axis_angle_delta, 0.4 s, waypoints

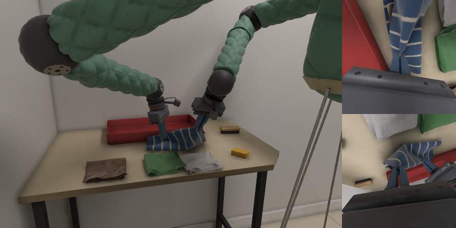R 551 37 116, 51 -9 -85, 42 89 16, 7. L 692 102 46, -10 -18 -98, -51 86 -11, 3. Base. Camera -55 697 417, 73 -62 -28, -65 -76 0

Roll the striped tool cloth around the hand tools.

right position: 0.0 0.0 0.0; gripper: 0.7
left position: 0.1 0.3 1.5; rotation: 0.00 0.11 0.99 2.6; gripper: 0.0
base: 0.0 0.0 0.0
